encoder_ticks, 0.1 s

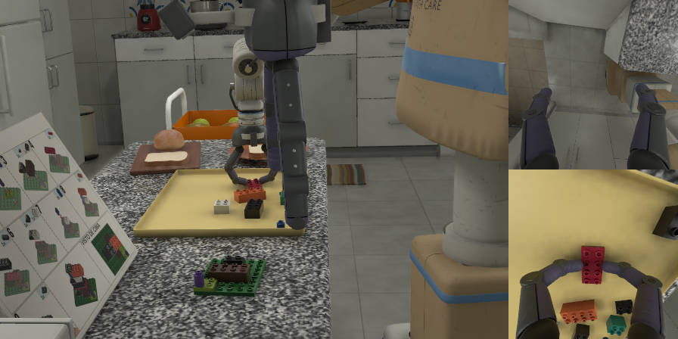R joints 72 62 -121 45 -46 24 -98, 309 -646 5, 0 0 -100, -100 -7 0, 25, tips 0 -23 130, 0 20 130. L joints 142 -10 124 113 49 37 -101, 334 423 324, 0 0 -100, 0 -100 0, 126, tips 0 75 146, 0 -74 147. Torso joints 532. Base. Camera 383 944 473, -5 -96 -26, -100 6 -4
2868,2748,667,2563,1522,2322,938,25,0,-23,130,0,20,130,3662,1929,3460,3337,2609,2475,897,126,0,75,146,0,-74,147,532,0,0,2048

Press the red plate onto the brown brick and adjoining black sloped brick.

2925,2787,672,2632,1476,2281,930,11,0,-16,127,0,10,126,3662,1930,3459,3337,2609,2474,896,126,0,75,146,0,-74,147,532,0,0,2048
